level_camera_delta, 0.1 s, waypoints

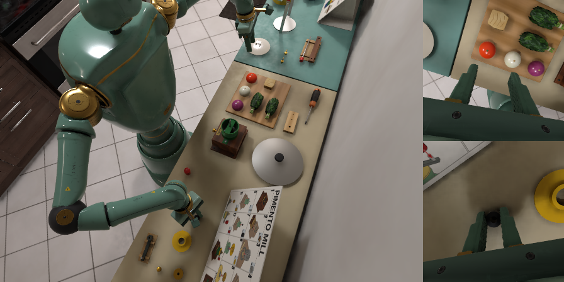R -104 920 119, 25 94 -22, -64 -1 -77, 20. L 129 703 787, 22 97 -7, -31 0 -95, 46. Base. Camera 940, -5 90 43, 100 5 0

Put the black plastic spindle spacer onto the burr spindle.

R536434588500477502480 L500500500 B500500500
